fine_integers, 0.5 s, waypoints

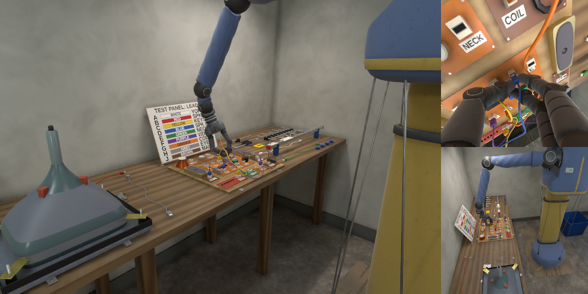R 83 -873 780, -22 35 -91, -87 35 34, 0, tips 0 -9 175, 15 15 180, -15 0 174. Base. Camera 960 195 1232, -59 -75 -29, -78 62 0
8324,-87294,77971,-16676,25714,6550,0,0,-929,17472,1517,1491,17951,-1517,-16,17375,0,0,0

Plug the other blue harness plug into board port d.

8342,-87286,76829,-16676,25701,6542,0,0,1337,16218,1517,-1204,16711,-1517,-914,16898,-6,-2,-5
